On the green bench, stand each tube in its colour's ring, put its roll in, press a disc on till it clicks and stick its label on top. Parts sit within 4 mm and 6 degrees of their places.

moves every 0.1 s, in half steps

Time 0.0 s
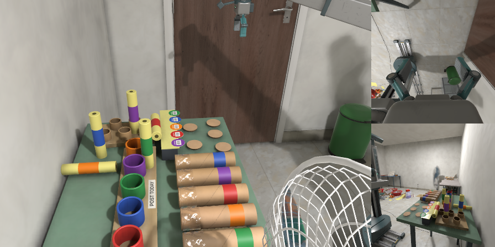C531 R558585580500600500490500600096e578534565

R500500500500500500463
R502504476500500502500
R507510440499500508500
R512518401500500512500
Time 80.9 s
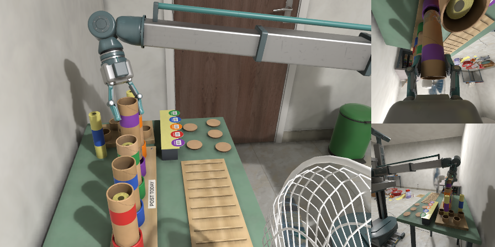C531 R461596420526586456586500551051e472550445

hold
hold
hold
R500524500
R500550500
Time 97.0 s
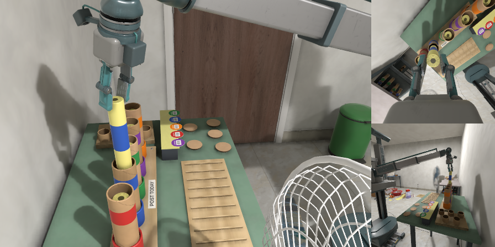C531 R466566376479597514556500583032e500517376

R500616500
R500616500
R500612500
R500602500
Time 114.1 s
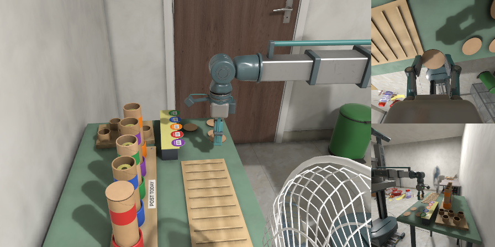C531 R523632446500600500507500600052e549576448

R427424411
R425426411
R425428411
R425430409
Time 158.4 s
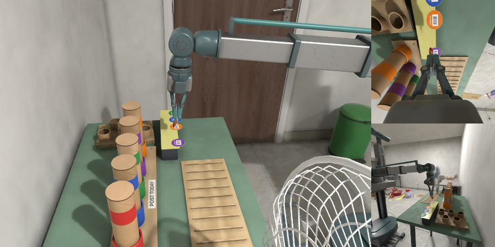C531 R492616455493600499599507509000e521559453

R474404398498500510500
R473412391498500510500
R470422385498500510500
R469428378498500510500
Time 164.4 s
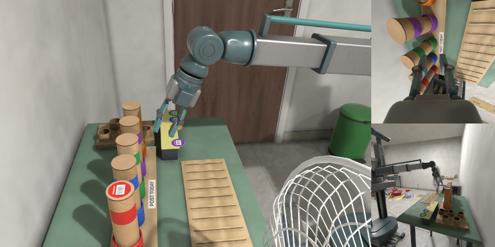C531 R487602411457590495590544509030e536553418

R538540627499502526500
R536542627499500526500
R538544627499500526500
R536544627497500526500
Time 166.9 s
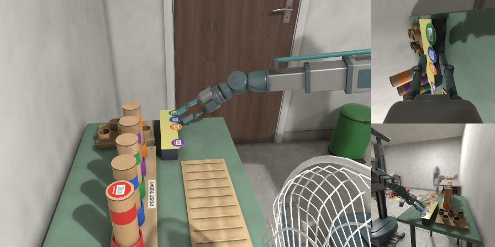C531 R496636486416553492553585505030e568601484

hold
hold
R500500500500500500470
hold
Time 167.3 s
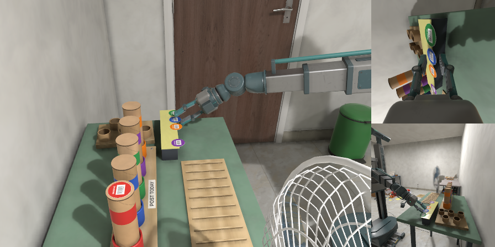C531 R495637486416553492553585505030e567602484

hold
hold
hold
hold
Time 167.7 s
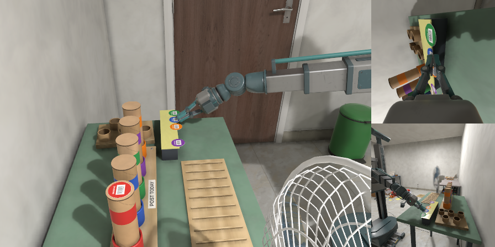C531 R495637486416553492553585505000e567602484

hold
hold
R498500500500500498500
R496500499501500484500
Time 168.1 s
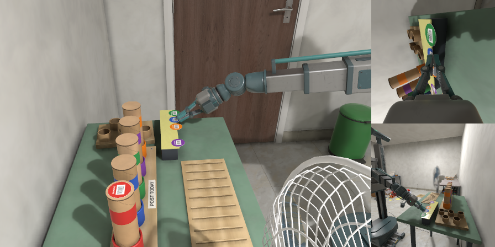C531 R495637486416553492553585505000e567602484

R494498499501500470500
R494496499504500458500
R492496499504500454500
R492498499505500452500
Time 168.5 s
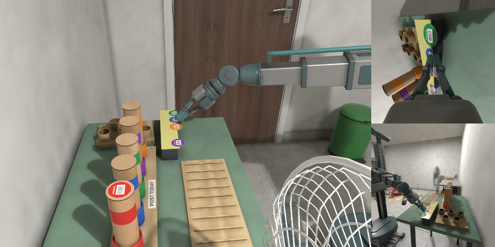C531 R494636486428569493569573507000e560594484

R492498499505500452500
R492498499503500452500
R492500499503500452500
R492500499503500450500
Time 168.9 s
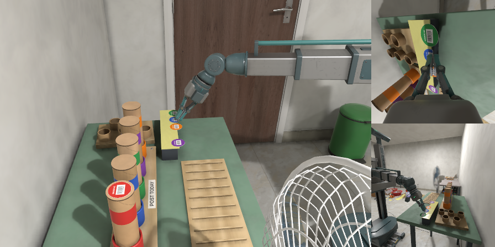C531 R493635486449586495586551508000e547585483

R492500499503500450500
R492502499505500450500
R492502499505500452500
R492502499505500452500
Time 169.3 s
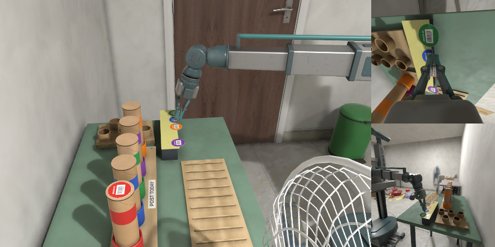C531 R492635485475597498596525509000e531579482

R492502499502500454500
R494494499502500466500
R498488500
R500486500
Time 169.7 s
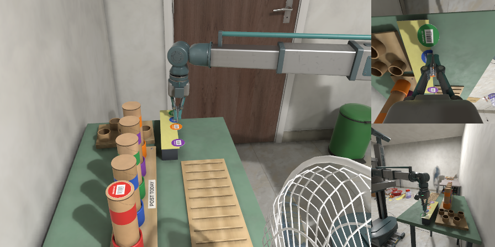C531 R491635485496600500599504510000e518577481

hold
hold
hold
hold
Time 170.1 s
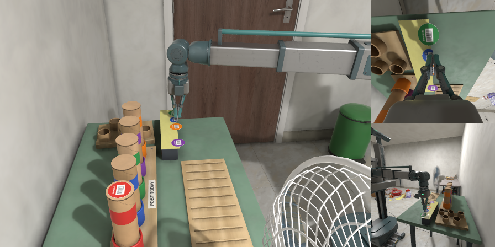C531 R491633485496600500599504510000e518576481

hold
R497462493500500502500
R495424483499500504500
R491388462499500506500
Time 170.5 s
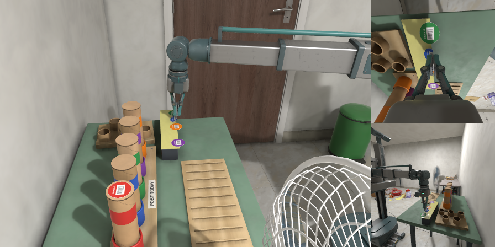C531 R491628485495600499599505510000e518572481

R488380443501500508500
R482386421501500508500
R479394407500500510500
R474404396498500510500
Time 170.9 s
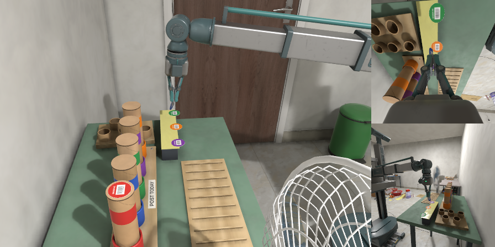C531 R489609474491600500599509509000e519555471

R472412387498500510500
R471422381498500510500
R470430377498500510500
R469438372498500510500
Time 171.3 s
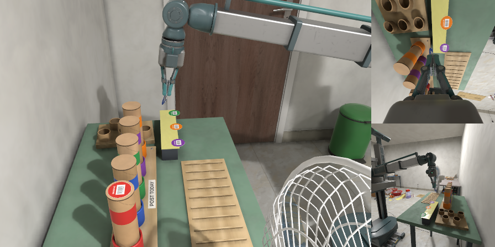C531 R484596455485599499598515509000e517544454

R469444370498500510500
R468450366498500510500
R468456364498500510500
R466464362498500510500
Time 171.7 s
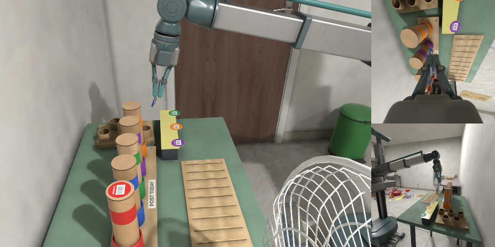C531 R479587433480598498598520509000e515537436

R467470360498500510500
R467476360498500510500
R467484360498500510500
R467492360498500510500
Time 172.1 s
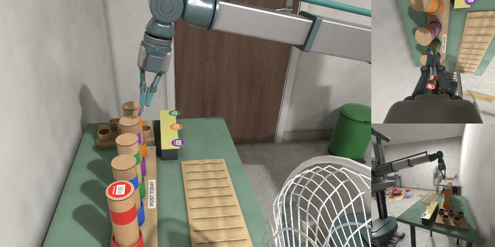C531 R474583410475597498596525509000e512533416

R467502360498498510500
R467512360498498510500
R468524366498500510500
R472538387498500510500
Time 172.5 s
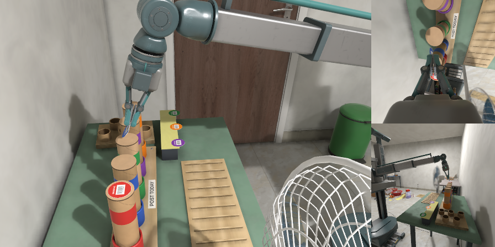C531 R469584387470595497595531509000e510535396

R481550413499500506500
R495552448502500490500
R509546475503500472500
R510534492504500458500
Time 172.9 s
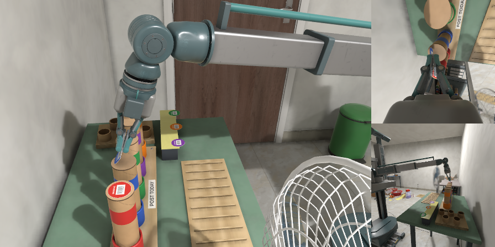C531 R467592376472596498596528509000e506541385

R506526499502500454500
R500516502502500466500
hold
R500502500
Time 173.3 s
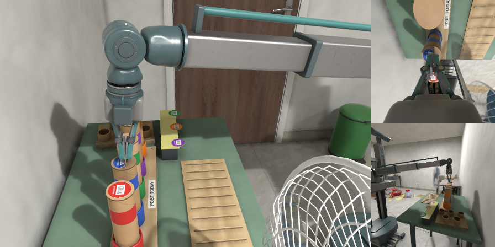C531 R468595376492600499599508509000e496542384

hold
hold
R500502502
R500504502
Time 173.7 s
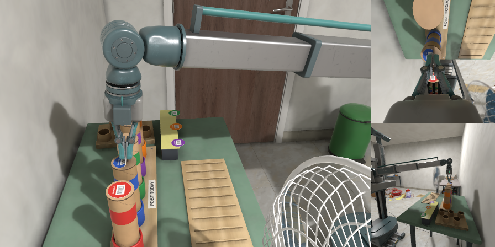C531 R468595376493600499599507509000e495542384

R499508504500500498500
R502512502501500496500
R502514502501500494500
R502516500501500494500
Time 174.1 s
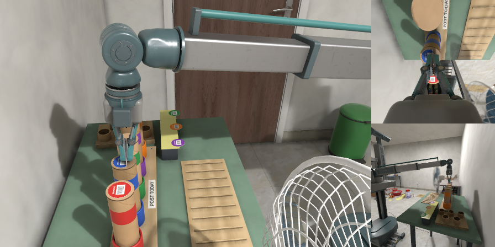C531 R468597376494600500599506509000e495544384

R500516500
R498518500
hold
hold
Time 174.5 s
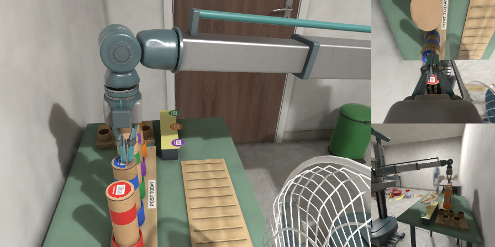C531 R468597376496600500599504510000e494544384

hold
R500516500500500498524
hold
hold
